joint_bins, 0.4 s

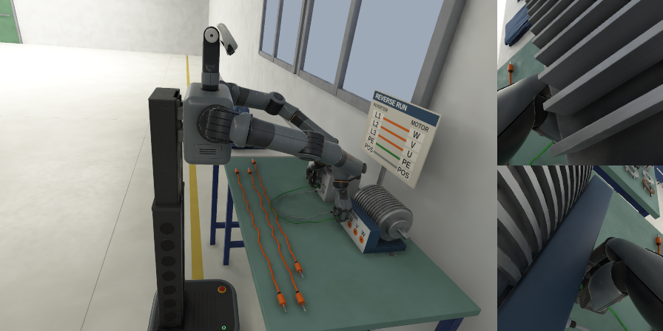R joints 81 21 -105 42 -90 78 -49, 614 -98 53, 0 21 -98, -2 -98 -21, 8, tips 15 34 123, 25 60 125, 6 58 124, -14 42 56. L joints 76 36 -97 56 -98 81 -43, 596 183 54, 2 -21 -98, 15 -97 21, 8, tips 15 -34 124, 25 -59 125, 6 -58 125, -14 -42 57. Torso joints 786. Base. Camera 27 -1107 784, 15 89 -43, 99 -12 9

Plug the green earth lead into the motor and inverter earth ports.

135 149 125 172 125 126 152 0 128 128 128 128 128 128 128 128 128 128 128 128 131 144 126 162 125 129 147 0 128 128 128 128 128 128 128 128 128 128 128 128 128 129 128 128
